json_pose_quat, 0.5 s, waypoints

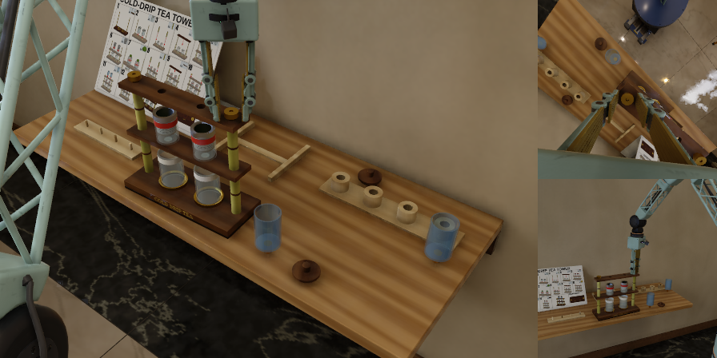R 766 86 304, 1 0 -100, -37 93 0, 44. Base. Camera -164 -387 957, 72 30 -63, 39 -92 0
{"arm": {"position": [0.766, 0.086, 0.304], "rotation": [0.003, -0.187, 0.982, 0.000], "gripper": 0.044}, "base": [0.000, 0.000, 0.000]}

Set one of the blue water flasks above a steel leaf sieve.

{"arm": {"position": [0.766, 0.086, 0.331], "rotation": [0.003, -0.221, 0.975, 0.000]}}
